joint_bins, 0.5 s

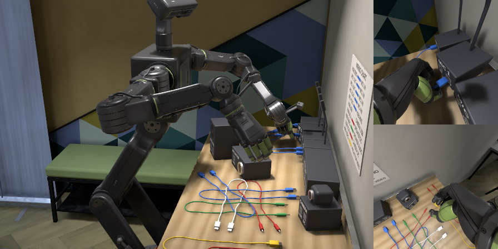R joints 93 96 -82 126 -108 71 -82, 417 -393 290, 29 46 -84, 60 -77 -22, 19, tips 15 30 125, 21 64 125, 4 64 125, -12 65 122, -27 67 109. L joints 77 46 -112 89 -140 82 -15, 536 376 29, 41 4 -91, 8 -100 -1, 8, tips 18 -30 107, 18 -62 108, 7 -43 74, -10 -40 66, -21 -39 59. Torso joints 459. Base. Camera 440 -1563 794, -20 92 -35, 98 21 0

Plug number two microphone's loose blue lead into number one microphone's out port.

128 128 128 128 128 128 128 53 128 128 128 128 128 128 128 128 128 128 128 128 128 128 128 126 124 128 129 127 131 132 49 127 132 128 128 125 128 128 128 128 128 128 128 128 128 128 128 128 128 128
